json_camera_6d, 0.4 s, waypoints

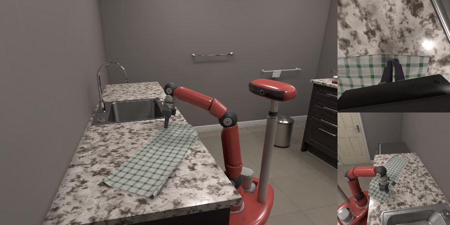R -15 78 1272, -12 92 37, 18 -34 92, 8. Camera 1415, -3 -94 -33
{"arm": {"position": [-0.015, 0.078, 1.272], "rotation": [-0.976, -0.177, 0.125, 0.180, -0.344, 0.921], "gripper": 0.008}}

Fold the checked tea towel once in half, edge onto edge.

{"arm": {"position": [-0.113, 0.073, 1.299], "rotation": [-0.975, -0.177, -0.137, -0.054, -0.409, 0.911], "gripper": 0.009}}
